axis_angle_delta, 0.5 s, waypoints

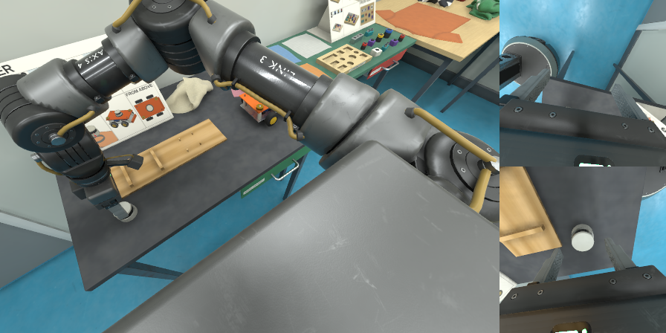R 460 127 856, 0 16 -99, -100 -2 0, 75. L 450 401 961, 0 0 -100, 100 9 0, 110. Base. Head -36 58. Camera 106 -40 1325, 43 -31 -84, -58 -81 0

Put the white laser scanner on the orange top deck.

right position: 0.0 0.6 -1.0; rotation: 0.88 -0.30 -0.38 0.3
left position: 0.0 0.0 0.0
